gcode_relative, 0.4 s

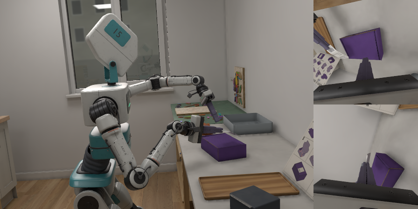R 591 -54 164, 90 39 -21, -19 -8 -98, 0. L 628 155 167, 31 -42 -85, -5 89 -45, 0. Base. Camera 249 -1465 559, 3 99 -17, 100 -4 -7

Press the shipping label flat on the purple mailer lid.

T1 G91 G1 X-8.0 Y78.8 Z-2.4 A0.1 B0.1 C-10.4 S0.3
T2 G91 G1 X21.8 Y-10.6 Z-4.1 A0.1 B-0.3 C0.4 S0.0
